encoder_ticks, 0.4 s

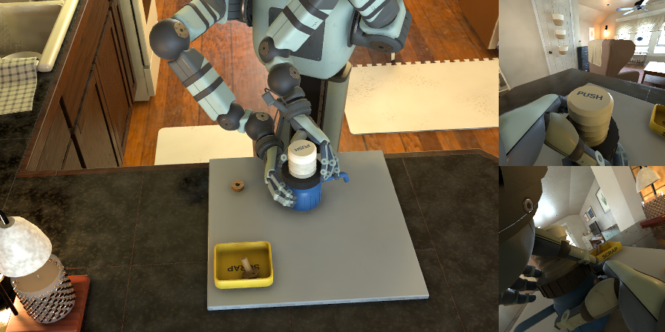R joints 101 6 43 105 -36 54 3, 498 173 967, 22 96 -16, 98 -22 2, 73, tips 13 -3 105, 17 84 105, 3 82 106, -11 82 103. L joints 144 -12 40 116 71 -7 118, 497 177 1009, 70 -1 -72, -1 -100 -1, 79, tips 10 13 102, 18 -78 106, 3 -79 107, -12 -102 97. Torso joints 683. Base. Camera 1273 393 1799, -66 -29 -69, -38 93 -3
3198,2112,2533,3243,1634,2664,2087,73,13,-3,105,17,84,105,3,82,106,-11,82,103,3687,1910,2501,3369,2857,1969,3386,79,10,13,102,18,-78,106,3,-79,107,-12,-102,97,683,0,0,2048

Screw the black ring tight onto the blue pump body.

3195,2111,2537,3239,1642,2660,2091,58,12,25,106,16,69,107,5,68,106,-10,78,105,3735,2133,2445,3539,2665,2313,3066,64,10,1,105,17,-64,107,4,-65,106,-12,-101,98,683,0,0,2048
